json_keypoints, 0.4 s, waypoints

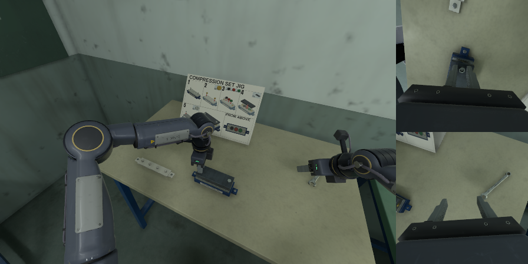R 444 -376 155, 56 5 -83, 9 -100 0, 68. L 496 11 71, 0 -1 -100, 97 -24 0, 20. Base. Camera 57 3 645, 76 4 -65, 5 -100 0
{"right": {"points": [377.3, -382.3, 254.7, 440.5, -332.4, 155.4, 448.3, -419.9, 155.3]}, "left": {"points": [496.0, 12.3, 190.7, 515.5, 6.8, 70.8, 477.1, 16.2, 70.6]}, "base": [0.0, 0.0, 0.000]}

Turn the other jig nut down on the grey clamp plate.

{"right": {"points": [377.4, -382.1, 254.7, 440.5, -332.2, 155.5, 448.4, -419.8, 155.3]}, "left": {"points": [496.4, 11.3, 191.0, 516.4, 10.6, 71.0, 476.8, 11.7, 71.0]}}
